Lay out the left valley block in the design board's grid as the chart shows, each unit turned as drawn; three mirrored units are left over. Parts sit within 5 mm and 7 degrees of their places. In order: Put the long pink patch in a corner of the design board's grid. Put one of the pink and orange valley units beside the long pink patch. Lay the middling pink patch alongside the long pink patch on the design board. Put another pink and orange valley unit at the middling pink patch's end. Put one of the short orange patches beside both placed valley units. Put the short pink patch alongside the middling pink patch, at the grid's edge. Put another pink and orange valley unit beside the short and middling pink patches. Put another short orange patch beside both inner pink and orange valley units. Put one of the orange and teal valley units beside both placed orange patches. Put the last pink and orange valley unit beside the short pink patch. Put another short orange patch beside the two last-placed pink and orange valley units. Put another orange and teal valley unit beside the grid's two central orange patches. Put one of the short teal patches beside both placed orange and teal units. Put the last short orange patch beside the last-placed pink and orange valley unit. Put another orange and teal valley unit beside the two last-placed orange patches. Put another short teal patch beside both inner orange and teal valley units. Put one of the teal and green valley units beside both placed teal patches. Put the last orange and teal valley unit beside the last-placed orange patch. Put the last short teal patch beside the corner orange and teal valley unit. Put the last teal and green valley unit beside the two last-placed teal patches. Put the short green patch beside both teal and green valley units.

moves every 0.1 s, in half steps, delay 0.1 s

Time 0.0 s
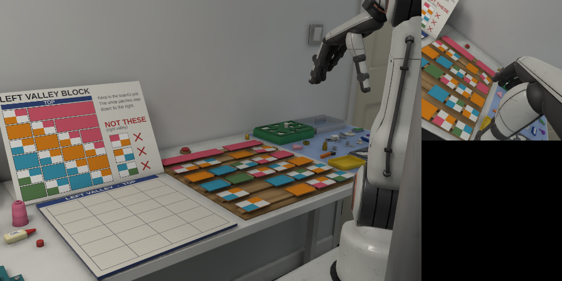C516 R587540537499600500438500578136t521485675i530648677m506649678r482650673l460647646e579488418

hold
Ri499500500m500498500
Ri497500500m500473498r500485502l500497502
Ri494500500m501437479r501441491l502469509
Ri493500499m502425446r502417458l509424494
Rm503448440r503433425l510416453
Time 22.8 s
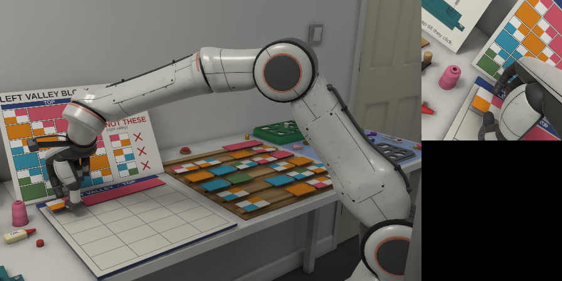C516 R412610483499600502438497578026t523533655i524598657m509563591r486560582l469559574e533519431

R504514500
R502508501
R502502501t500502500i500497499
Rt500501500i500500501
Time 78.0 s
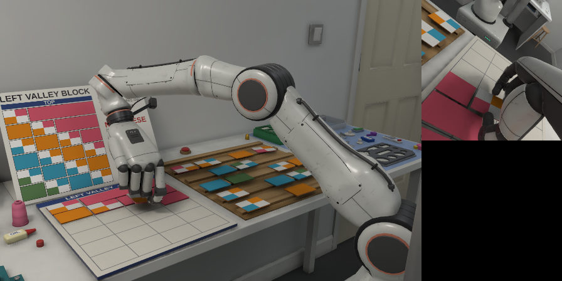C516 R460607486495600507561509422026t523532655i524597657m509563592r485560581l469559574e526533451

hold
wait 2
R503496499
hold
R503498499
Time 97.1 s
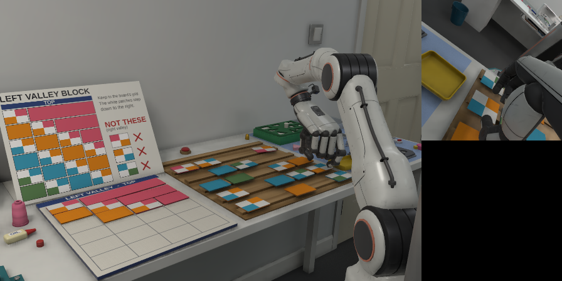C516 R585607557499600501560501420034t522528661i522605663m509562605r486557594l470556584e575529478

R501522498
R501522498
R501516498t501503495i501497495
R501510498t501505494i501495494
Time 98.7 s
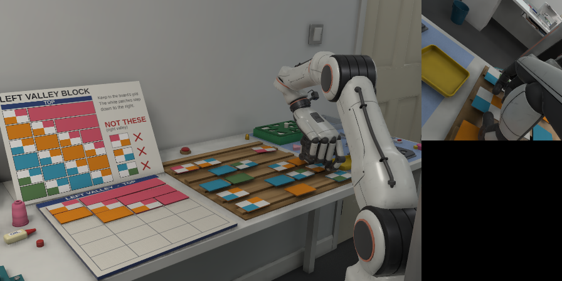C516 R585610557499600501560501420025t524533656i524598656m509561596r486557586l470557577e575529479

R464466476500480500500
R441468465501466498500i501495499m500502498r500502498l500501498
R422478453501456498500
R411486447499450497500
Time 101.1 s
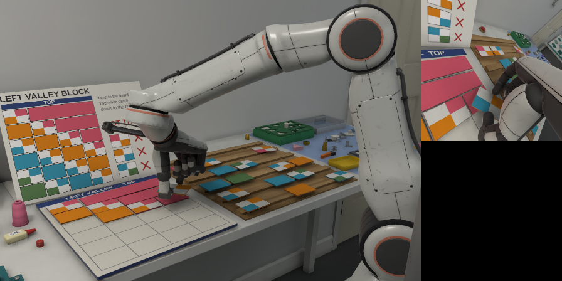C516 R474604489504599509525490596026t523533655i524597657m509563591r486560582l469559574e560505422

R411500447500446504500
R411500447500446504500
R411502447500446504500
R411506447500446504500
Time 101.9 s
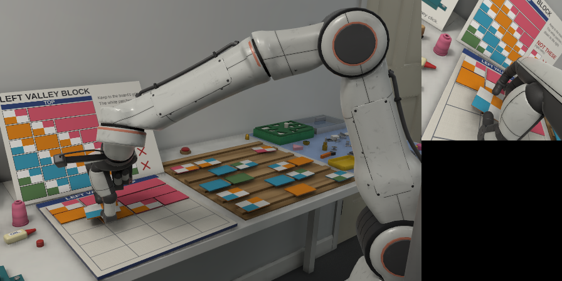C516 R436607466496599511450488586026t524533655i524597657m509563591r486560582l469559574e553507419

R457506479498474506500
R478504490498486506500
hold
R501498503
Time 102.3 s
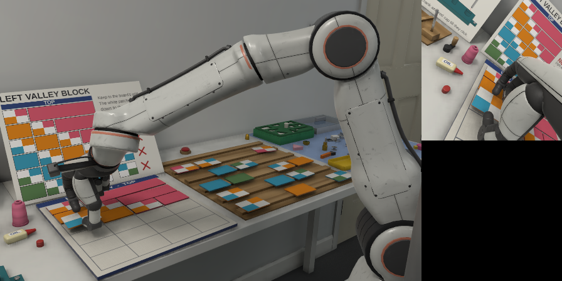C516 R429609462493599510439488578026t524533655i524597657m509563591r486560582l469559574e551508420

hold
hold
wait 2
R503498503
hold
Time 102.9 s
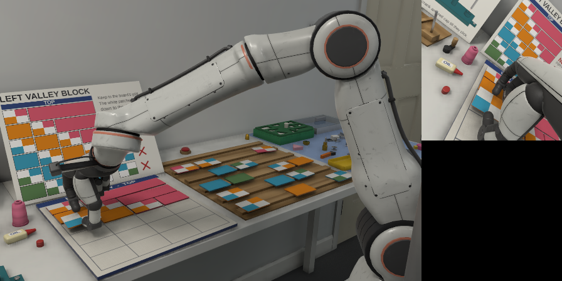C516 R429609462492599510439488578026t524533655i524597657m509563591r486560582l469559574e552508420

R504498501
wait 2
R502498501
R502500501500498500500
R502506501500496500500
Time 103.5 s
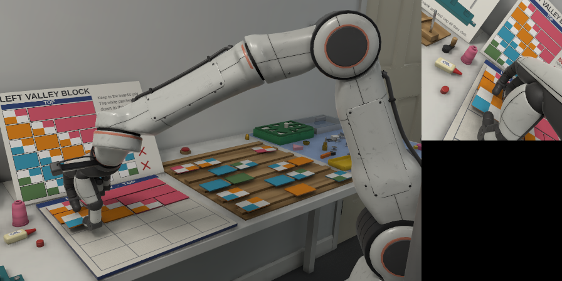C516 R429609462492599510439488578026t524533655i524597657m509563591r486560582l469559574e552507420

R504510501500496500500
R502512501
R502510501
R502510501
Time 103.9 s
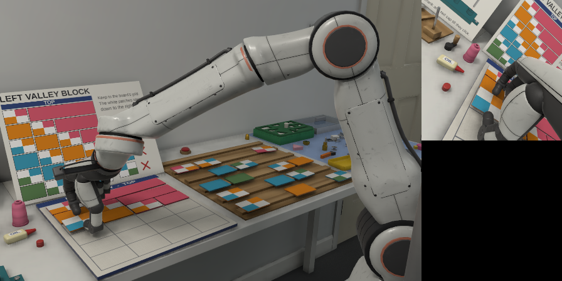C516 R429612463492599509437488577026t524533655i524597657m509563591r486560582l469559574e551508420

Rt500502499i500497499
R502502501t501500500i500499500
Rt500499500i500501500
Rt500498500i500502500
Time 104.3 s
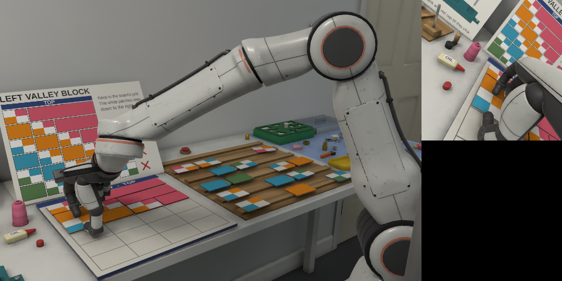C516 R429613463492599509437488577026t524533655i524598657m509563591r486560582l469559574e551508420

Rt500497501i500503500
Rt499496503i499503500
Rt499495503
Rt499495503i500501500
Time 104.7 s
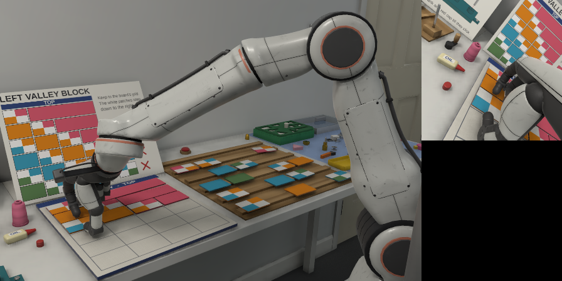C516 R429612463492599509437488577029t524532655i523601657m509563591r486560582l469559574e551508420

Rt499494503
R504502500
Rt499493503r501500500l499500500
R504504500502498501500t499493502
Rt499493502
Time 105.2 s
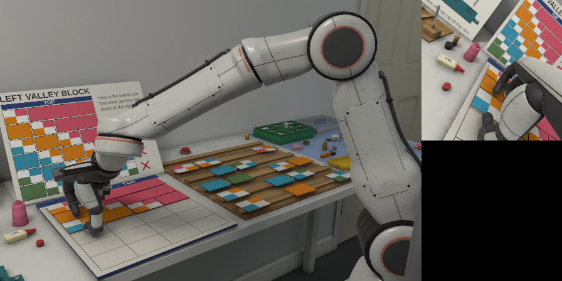C516 R429612463492599509437488577030t524531657i523601657m509563591r486560582l468558574e551508420

Rt499493502
R504500500t499493502r499500500l501500500
R504494500
R506484500t499491506i499504506m500499505r499498503l502498503
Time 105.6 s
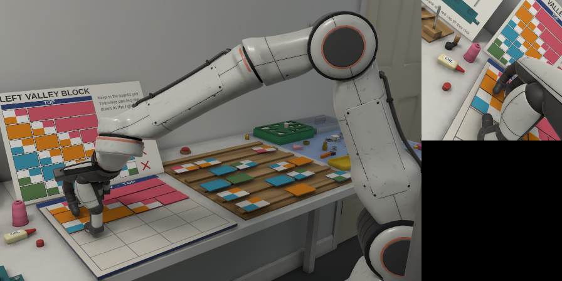C516 R429612463492599509437488576033t523528657i523601657m509563591r486560582l468559574e551508420

R510472506t499495505i499504505m500499508r500497505l501498504
R521466523500502500500t496501502i499502503m500499510r500497506
R537466542500504500500t498506499m500500508r500497505l501497504
R554474561498504499500t501506498m500500505r500498504l501498504
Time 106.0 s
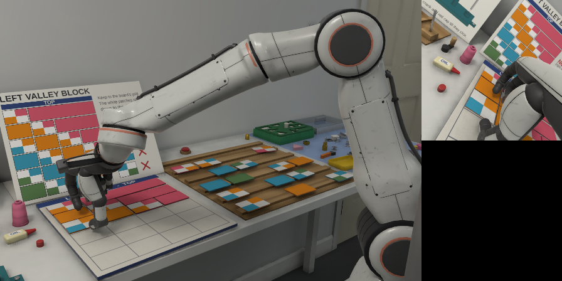C516 R432606466492599510437488577038t520524662i522605662m509562601r486557588l469556578e556506420

R564482574498504499500m500500503r500500503
R568492580498506499500t501501500r500501502l501500502
R574496582r500501502l501500502
R572498581501506498500r500501502l500501502
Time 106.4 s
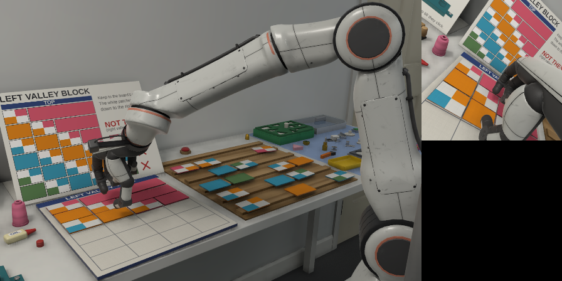C516 R445604482493599508440489579034t522528661i522605662m509562605r486556592l470554582e565504422

R574496582501506498500r500501502
R572498581499506497500l500501502
R572498581499506497500
R572498581499506497500
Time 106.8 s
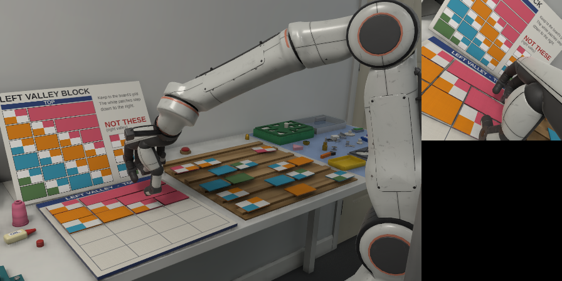C516 R461604500494600507443491581034t522528661i522605662m509562605r486557594l470555584e570503423

R573496584499506497500
R570496580499506497500
R572498581499506497500
R572498581499506497500
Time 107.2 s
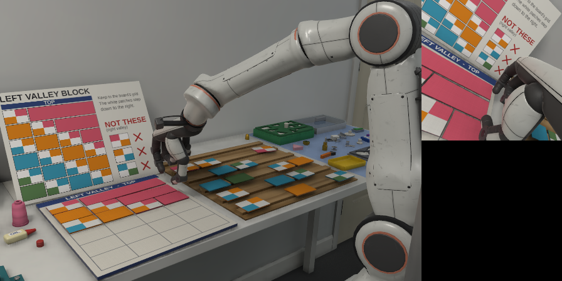C516 R476604517496600505446493584034t522528661i522605662m509562605r486557594l470555585e572503426

R571498583499506497500
R573498584501506498500
R574498582501506498500
R572498581499506497500
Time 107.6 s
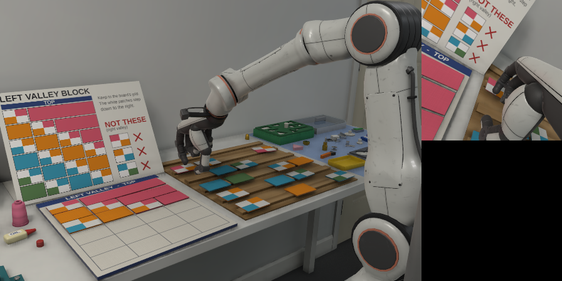C516 R491604535497600504449495586034t522528661i522605662m509562605r486557594l470555585e572504431

R572500581499506497500
R574498582499506497500
R572498581499506497500
R572498581499506497500
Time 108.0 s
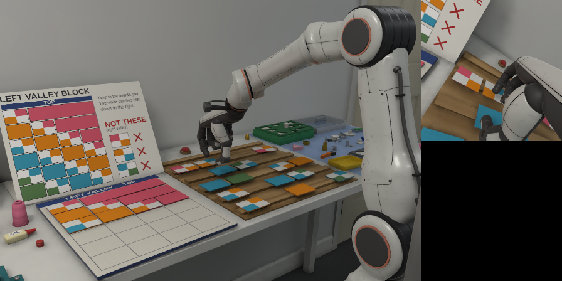C516 R506603553499600502452498588034t522528661i522605662m509562605r486557594l470555585e571506440

R572500581501506498500
R573498579501506498500
R573498579501506498500
R571500578500506500500
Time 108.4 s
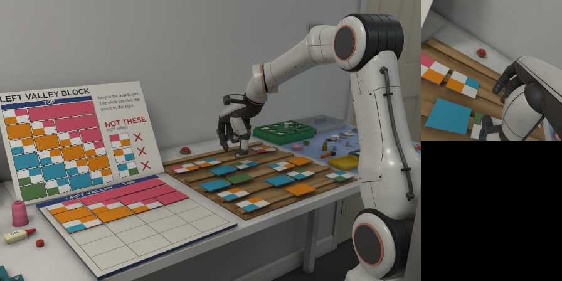C516 R521603571500600500456500590034t522528661i522605662m509562605r486557594l470555585e572510452

R571504578500506500500
R570506580501506498500
R569506578501506498500
R567506572501506498500
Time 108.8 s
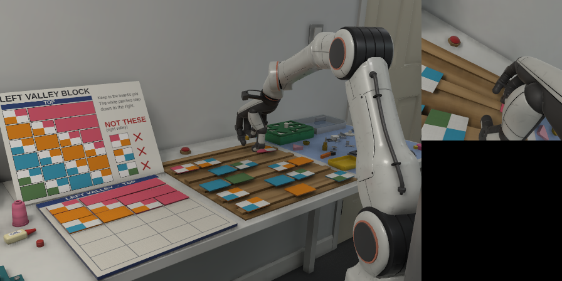C516 R536605589500600498459502591034t522528661i522605662m509562605r486557594l470555585e574518465

R559506563
R543504549503504499500
R524502526
R509498510
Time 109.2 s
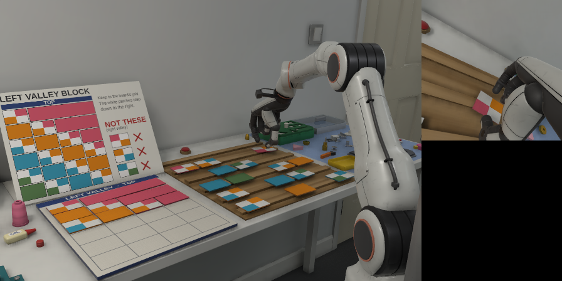C516 R547606602501600498462502592034t522528661i522605662m509562605r486557594l470555585e577524474

R504498501
hold
hold
hold
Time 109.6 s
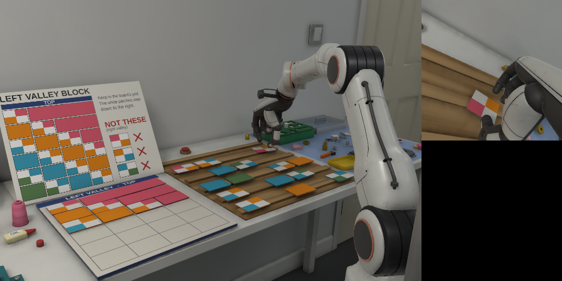C516 R548606603501600499462502593034t522528661i522605662m509562605r486557594l470555585e577524474

hold
R499498497
R498498495
R496498494
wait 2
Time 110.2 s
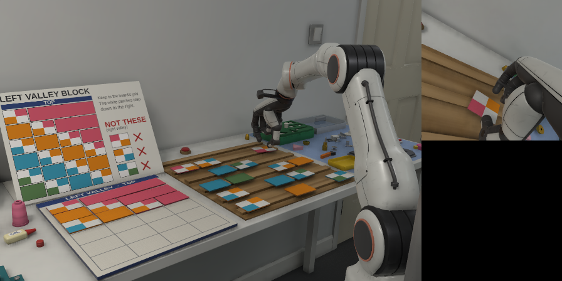C516 R547606602501600499462501593034t522528661i522605662m509562605r486557594l470555585e576524473

hold
R503510499
R504522500
R503526499
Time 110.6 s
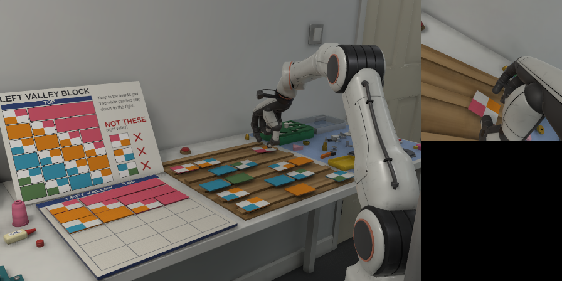C516 R547608602501600499462502593034t522528661i522605662m509562605r486557594l470555585e577524474

R501516498t501503495i501497495
R501510498t501505493i501495494
R501506498i501495496
R501506498t501503498i501496499
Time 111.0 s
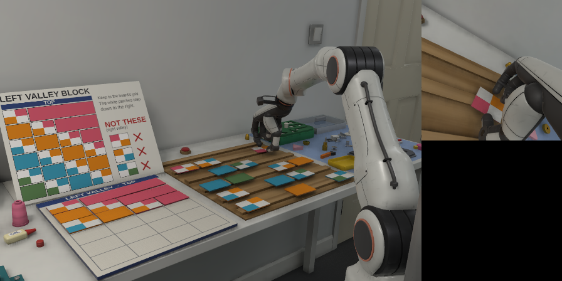C516 R548612602501600499462502593027t523532655i523601657m509562605r486557594l470555585e577525474

R499504497i501495500
Rt499498503i500499500
Rt499501502i500498499m500500499r500500498l500500498
Rt500503501i501497498m500499495r500500496l501500496
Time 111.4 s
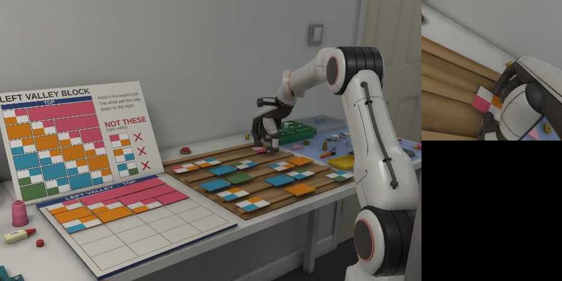C516 R548613602501600499462501593027t523532656i524598657m509562605r486557594l470555585e577525475

Rr500500496l501501496
Rt501504498m500500495r500500496l501501496
R501494498m500500495r500500496l501501496
R499486497r500501496
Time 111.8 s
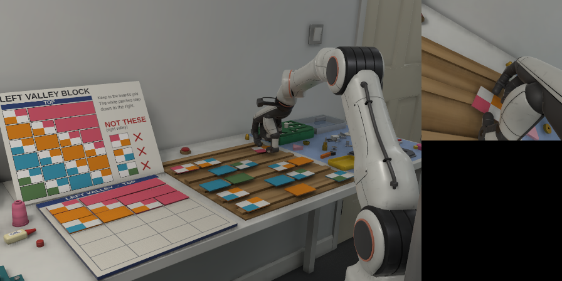C516 R548613602501600499462502593025t523533656i524598656m509561599r486557588l470556580e577525475

R493474495500504500500t500503499m500500496r500501496l500501497
R485464488500512500500t500504498i500495500m500501496r500501496l500501497
R472464472500524500500
R461470455500536500500m500502498r499502498l500501498
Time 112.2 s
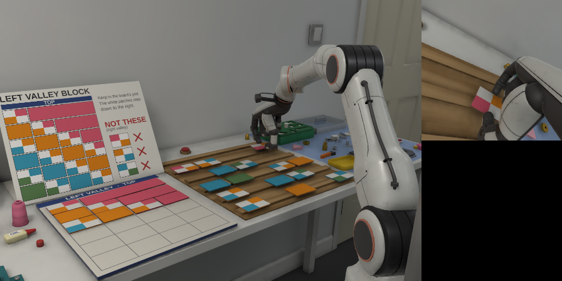C516 R545607601500600498468502595025t523533655i524598657m509562593r486558583l470558575e575522471

R455478444498542499500
R458488441498542499500
R459494439499542497500
R458496435497546497500
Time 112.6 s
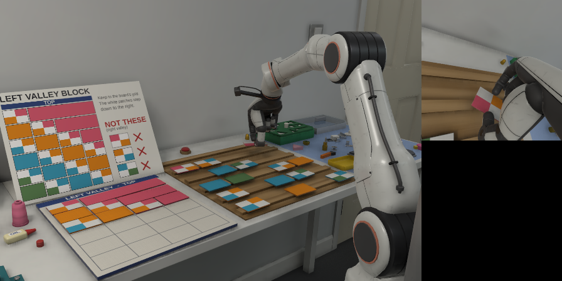C516 R537604589499600498499502600026t523533655i524597657m509564592r486560582l469559574e570515460

R454498425497554497500
R452498418497558497500
R447498409496564499500
R446498405496566499500
